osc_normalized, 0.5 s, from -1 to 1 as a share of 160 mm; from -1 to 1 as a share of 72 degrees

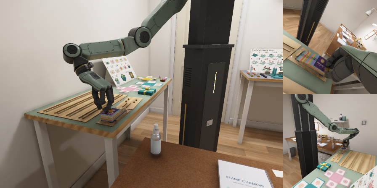R -30 545 74, -1 0 -100, -79 -61 0, 16, tips 19 39 149, 31 74 150, 8 74 149, -14 48 80. Base. Camera -705 721 342, 84 -46 -30, -49 -87 -1

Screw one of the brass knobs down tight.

[0.000, 0.005, 0.003, 0.000, -0.002, -0.161, 0.95, 0.000, 0.032, -0.001, 0.001, -0.056, 0.000, 0.000, -0.055, -0.001, 0.000, 0.000, 0.000, 0.000, 0.000, 0.000]
